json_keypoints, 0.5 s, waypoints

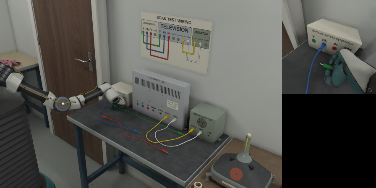R 607 -459 778, 8 42 -91, 99 -11 4, 9, tips 19 30 106, 18 65 108, 6 43 74, -10 40 66, -22 39 59. Base. Camera -684 -1502 1703, 75 48 -44, 54 -84 0
{"arm": {"points": [597.6, -508.8, 886.8, 592.4, -457.1, 777.7, 621.7, -460.3, 778.8], "thumb": [18.6, 29.6, 105.8], "index": [17.5, 64.7, 107.6], "middle": [6.4, 43.4, 74.1], "ring": [-9.9, 40.4, 66.2], "little": [-21.7, 39.5, 59.4]}, "base": [0.0, 0.0, 0.000]}

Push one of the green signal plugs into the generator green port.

{"arm": {"points": [597.5, -508.1, 883.4, 595.8, -456.6, 774.4, 617.8, -459.0, 775.2], "thumb": [17.7, 33.5, 105.8], "index": [18.3, 56.3, 107.7], "middle": [6.4, 43.5, 74.4], "ring": [-9.9, 40.4, 66.3], "little": [-21.5, 39.3, 59.2]}, "base": [0.1, 0.0, 0.000]}
